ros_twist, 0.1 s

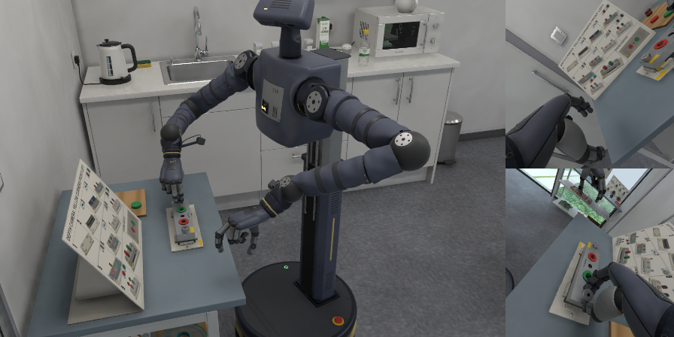R 444 -82 68, 0 0 -100, 42 91 0, 15, tips 15 32 124, 23 63 125, 6 61 125, -10 43 56, -22 42 51. L 439 329 122, 34 10 -94, -89 36 -29, 66, tips 15 -6 125, 24 -87 125, 7 -87 125, -10 -40 66, -21 -39 59. Base. Camera 873 1213 897, -43 -77 -48, -87 50 -2

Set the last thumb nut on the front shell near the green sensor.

right_twist: {linear: {x: -0.005, y: -0.008, z: 0.001}, angular: {x: 0.02, y: 0.01, z: -0.34}}
right_gripper: {position: 0.000}
right_thumb: {thumb_x: 0.000, thumb_y: 0.000, thumb_z: 0.000}
right_index: {index_x: 0.000, index_y: 0.000, index_z: 0.000}
right_middle: {middle_x: 0.000, middle_y: 0.000, middle_z: 0.000}
right_ring: {ring_x: 0.000, ring_y: 0.000, ring_z: 0.000}
right_little: {little_x: 0.000, little_y: 0.000, little_z: 0.000}
left_twist: {linear: {x: 0.000, y: 0.000, z: 0.000}, angular: {x: 0.00, y: 0.00, z: 0.00}}
left_gripper: {position: 0.066}
left_thumb: {thumb_x: 0.000, thumb_y: 0.000, thumb_z: 0.000}
left_index: {index_x: 0.000, index_y: 0.000, index_z: 0.000}
left_middle: {middle_x: 0.000, middle_y: 0.000, middle_z: 0.000}
left_ring: {ring_x: 0.000, ring_y: 0.000, ring_z: 0.000}
left_little: {little_x: 0.000, little_y: 0.000, little_z: 0.000}
cmd_vel: {linear: {x: 0.000, y: 0.000}, angular: {z: 0.00}}
